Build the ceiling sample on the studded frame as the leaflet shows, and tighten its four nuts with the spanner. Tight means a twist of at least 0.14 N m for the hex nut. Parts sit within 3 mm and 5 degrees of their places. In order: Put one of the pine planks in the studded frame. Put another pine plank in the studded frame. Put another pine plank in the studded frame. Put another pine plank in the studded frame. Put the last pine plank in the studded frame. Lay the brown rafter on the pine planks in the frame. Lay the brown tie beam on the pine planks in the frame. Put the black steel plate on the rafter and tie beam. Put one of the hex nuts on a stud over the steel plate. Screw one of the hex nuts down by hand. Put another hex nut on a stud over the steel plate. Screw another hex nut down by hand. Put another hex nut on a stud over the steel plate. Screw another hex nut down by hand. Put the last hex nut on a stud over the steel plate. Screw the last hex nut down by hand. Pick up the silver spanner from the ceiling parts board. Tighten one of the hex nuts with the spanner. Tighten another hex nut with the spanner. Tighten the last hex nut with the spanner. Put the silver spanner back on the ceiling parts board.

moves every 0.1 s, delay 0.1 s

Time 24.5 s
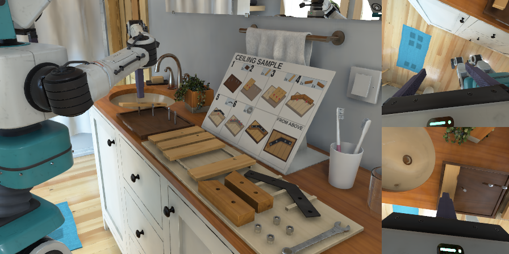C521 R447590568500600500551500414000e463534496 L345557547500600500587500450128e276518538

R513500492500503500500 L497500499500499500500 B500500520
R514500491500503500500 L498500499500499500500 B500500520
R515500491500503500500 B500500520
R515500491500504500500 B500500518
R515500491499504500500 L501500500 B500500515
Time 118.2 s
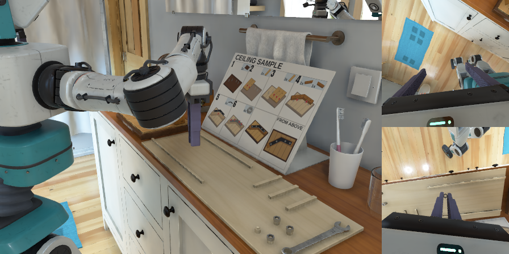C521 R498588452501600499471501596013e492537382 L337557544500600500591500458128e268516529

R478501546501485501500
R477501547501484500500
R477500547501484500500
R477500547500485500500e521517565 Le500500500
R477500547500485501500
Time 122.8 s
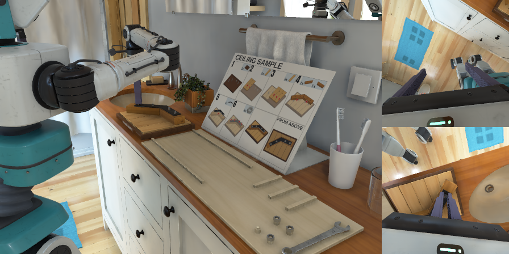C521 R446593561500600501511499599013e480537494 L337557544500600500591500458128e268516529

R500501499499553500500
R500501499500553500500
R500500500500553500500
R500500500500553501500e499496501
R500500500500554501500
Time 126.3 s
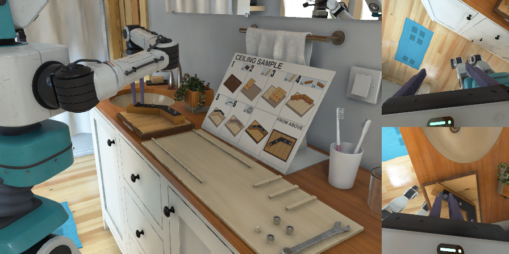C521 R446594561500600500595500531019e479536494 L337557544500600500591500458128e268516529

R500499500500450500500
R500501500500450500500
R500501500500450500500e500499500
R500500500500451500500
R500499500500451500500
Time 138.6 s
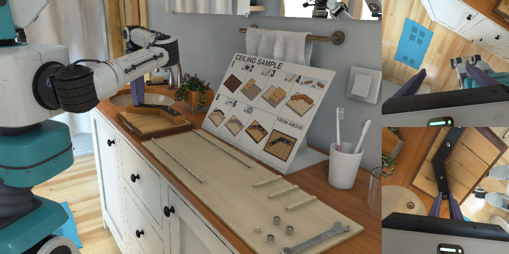C521 R446594561500600500442500418023e479534494 L337557544500600500591500458128e268516529

R499500500500496501500
R500500500500478501500
R500500500500458500500e500500500
R500500500500449500500
R500499500500447500500
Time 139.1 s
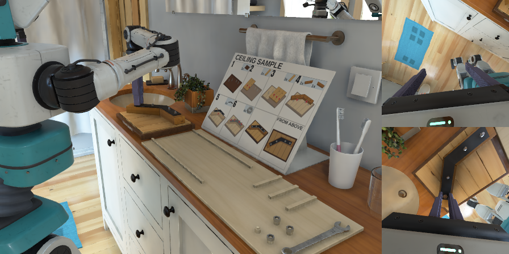C521 R446594561500600500492500400019e479535494 L337557544500600500591500458128e268516529

R500500500500447500500
R500500500500448500500e500500500
R500500500500448500500
R500500500500447500500
R500501500500447500500
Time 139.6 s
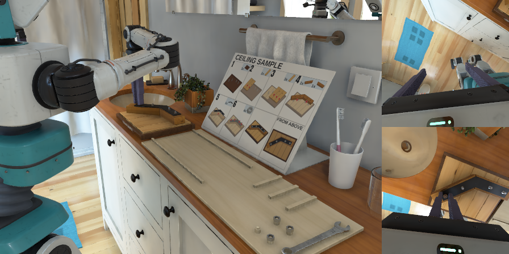C521 R446594561500600500580500440019e480536494 L337557544500600500591500458128e268516529

R500500500500448500500e499499501
R500500500500448500500
R500499500500447500500
R500500500500447500500
R500500500501448500500e500500501
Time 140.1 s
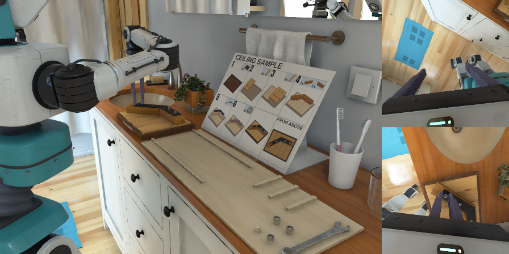C521 R446594561500600500593500536019e479537494 L337557544500600500591500458128e268516529

R500500500500448500500
R500500500500447500500
R500500500500447500500e500500500
R501500500500448500500
R500500500501448500500
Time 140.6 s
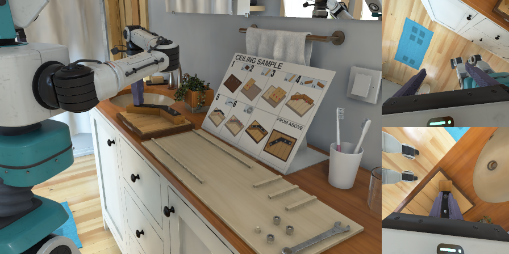C521 R446594561500600500520500598019e479537494 L337557544500600500591500458128e268516529

R500501500500447500500e501499498
R500500500500447500500
R500499500500448500500
R500500500500448500500
R500501500500447500500
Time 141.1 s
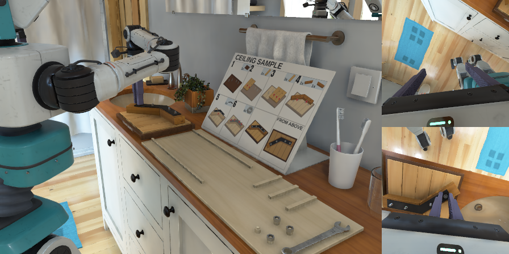C521 R446594561500600500428500570019e479538494 L337557544500600500591500458128e268516529

R500500500501447500500e501499500
R500500500501451500500
R500500500500470500500
hold
R500500500500499500500
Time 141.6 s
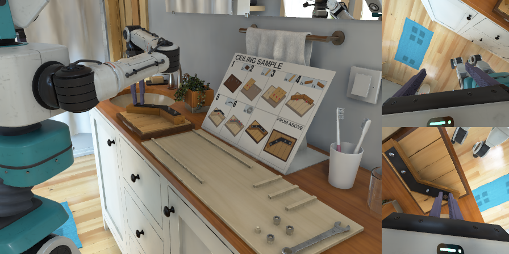C521 R446594561500600500400500509019e480538494 L337557544500600500591500458128e268516529

R500499500500500500497
hold
hold
hold
hold
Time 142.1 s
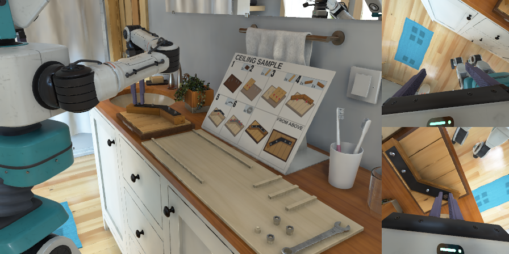C521 R446594561500600500400500509016e479538494 L337557544500600500591500458128e268516529

R500500500500500500497
hold
R500500500500500500497
hold
hold
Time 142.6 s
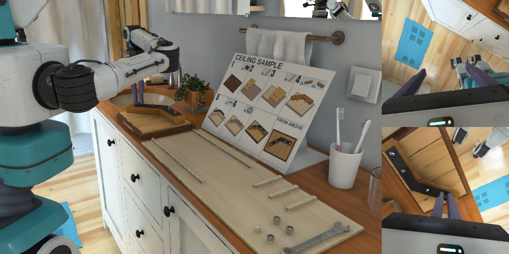C521 R446594561500600500400500509013e479538494 L337557544500600500591500458128e268516529

R500501500500500500496
R500501500500500500508
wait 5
R500501500500522500500
R500501500500545500500e500498500
R500501500500552500500
R500501500500552500500
R501501500500553500500e500497500
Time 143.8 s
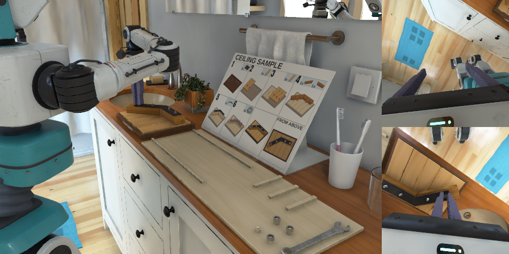C521 R446594561500600500432500574013e480538494 L337557544500600500591500458128e268516529

R501501500500553500500
R501501500500553500500
R501501500500552500500
R501501500500552500500
R501501499499553500500e499498501
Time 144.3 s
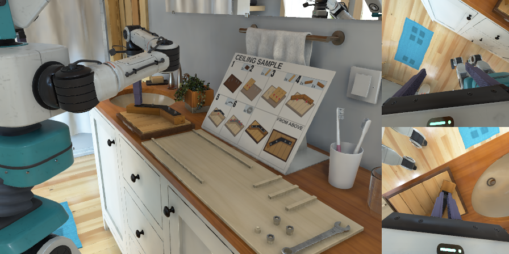C521 R446594561500600501526499597013e480538494 L337557544500600500591500458128e268516529

R501501499499553500500
R501501499499552499500
R501501499499552500500e500497499
R501501499500553500500
R500501499500553500500
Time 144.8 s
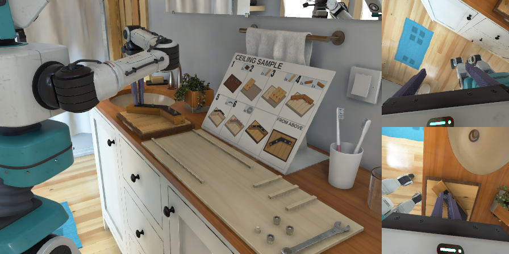C521 R446594561500600501596500529013e480536494 L337557544500600500591500458128e268516529

R500500499499553500500
R500500499499552500500e499497500
R500500499499552500500
R500500499500553500500
R500500499500553500500e500497500
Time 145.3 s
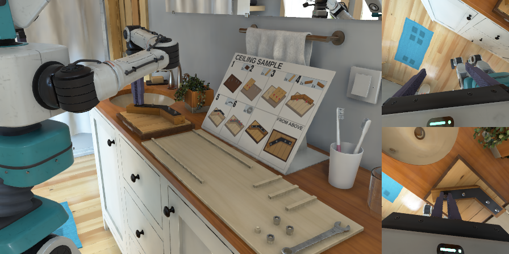C521 R446594561500600500576500435013e479536494 L337557544500600500591500458128e268516529

R500500499500552500500
R500500499500552500500
R500500499500552500500e500497500
R500500499500553500500
R499500499500553500500
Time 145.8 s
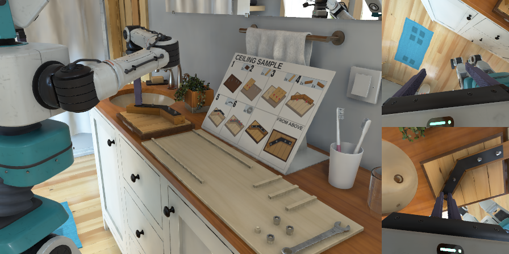C521 R446594561500600500485500401013e480535494 L337557544500600500591500458128e268516529

R499500499500549500510e500497499
R500500500500530500506
hold
R500500500500501500500
hold
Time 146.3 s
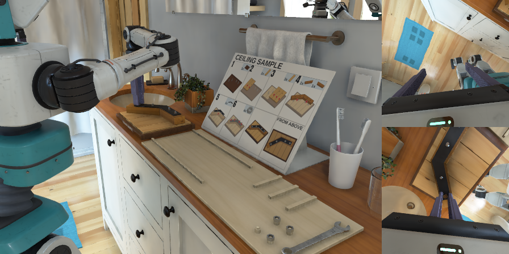C521 R446594561500600500442500418019e479534494 L337557544500600500591500458128e268516529

hold
R499500500500496501500
R500500500500478501500
R500500500500458500500
R500500500500449500500
